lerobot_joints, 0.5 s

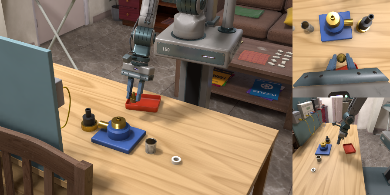R joints 6 38 3 116 -19 7 19, 588 -33 96, 34 -3 -94, -7 -100 0, 29. Torso joints 556. Base. Camera 1674 485 787, -80 -34 -50, -40 92 1
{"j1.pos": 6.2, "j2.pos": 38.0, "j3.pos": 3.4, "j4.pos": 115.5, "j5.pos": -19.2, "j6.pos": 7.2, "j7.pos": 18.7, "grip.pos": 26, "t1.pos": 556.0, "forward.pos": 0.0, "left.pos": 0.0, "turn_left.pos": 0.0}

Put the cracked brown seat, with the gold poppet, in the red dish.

{"j1.pos": 1.7, "j2.pos": 35.0, "j3.pos": -4.1, "j4.pos": 132.5, "j5.pos": -18.4, "j6.pos": -7.1, "j7.pos": 18.9, "grip.pos": 0, "t1.pos": 556.0, "forward.pos": 0.1, "left.pos": 0.0, "turn_left.pos": 0.0}
